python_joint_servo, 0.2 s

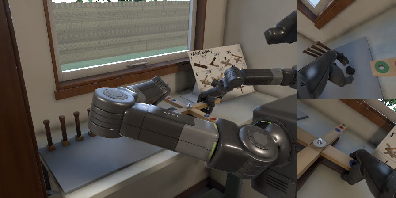R joints 98 45 -89 110 62 -65 69, 539 -117 899, -2 18 -98, 99 10 0, 30, tips 15 23 124, 21 68 125, 4 69 125, -13 68 121, -27 65 109. L joints 124 53 -115 116 65 -80 93, 515 266 923, 0 0 -100, -88 -48 1, 44, tips 15 -17 124, 23 -76 126, 6 -76 125, -10 -40 66, -21 -39 60. Torso joints 205. Base. Camera -246 672 1406, 79 -48 -37, -52 -85 -1
right.servo_j([1.718, 0.793, -1.555, 1.928, 1.076, -1.143, 1.200])
right.gripper.move(0.030)
right.move_thumb(0.015, 0.023, 0.124)
right.move_index(0.021, 0.068, 0.125)
right.move_middle(0.004, 0.069, 0.125)
right.move_ring(-0.013, 0.068, 0.121)
right.move_little(-0.027, 0.065, 0.109)
left.servo_j([2.165, 0.926, -2.005, 2.021, 1.142, -1.402, 1.627])
left.gripper.move(0.044)
left.move_thumb(0.015, -0.017, 0.124)
left.move_index(0.023, -0.076, 0.126)
left.move_middle(0.006, -0.076, 0.125)
left.move_ring(-0.010, -0.040, 0.066)
left.move_little(-0.021, -0.039, 0.060)
torso.move(0.205)
base.move(0.000, 0.000, 0.000)

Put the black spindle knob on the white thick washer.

right.servo_j([1.718, 0.793, -1.555, 1.928, 1.074, -1.144, 1.201])
right.gripper.move(0.015)
right.move_thumb(0.017, 0.057, 0.112)
right.move_index(0.020, 0.048, 0.119)
right.move_middle(0.005, 0.059, 0.121)
right.move_ring(-0.012, 0.064, 0.120)
left.servo_j([2.150, 0.924, -2.032, 2.029, 1.112, -1.378, 1.654])
